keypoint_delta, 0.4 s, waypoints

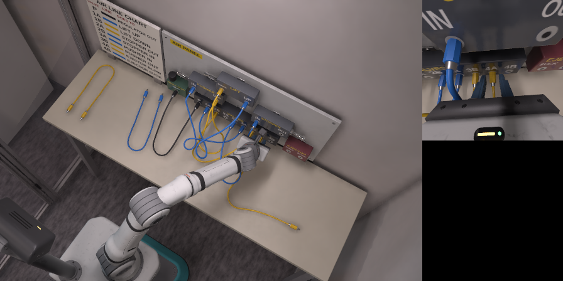R 245 1557 654, 34 71 61, 87 0 -49, 28. Base. Camera 2536, 4 92 39, 100 -4 0

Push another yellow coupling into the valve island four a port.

R495489488502502498501502497 B500500500
